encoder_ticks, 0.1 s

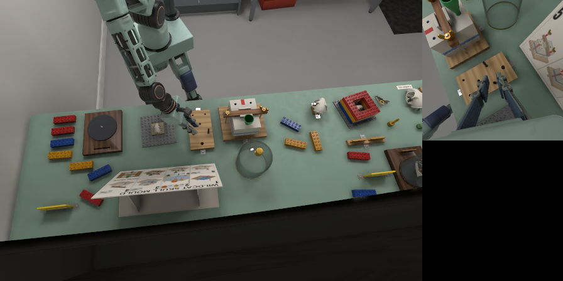R joints 49 30 31 121 27 28 82, 490 -55 97, 29 37 -88, 78 -62 0, 22. Torso joints 357. Base. Camera 879 -228 1028, -30 21 -93, 51 86 3
2603,2388,2395,3421,2360,2364,2981,22,357,0,0,2048

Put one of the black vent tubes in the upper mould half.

2601,2410,2394,3422,2362,2343,2970,22,357,0,0,2048
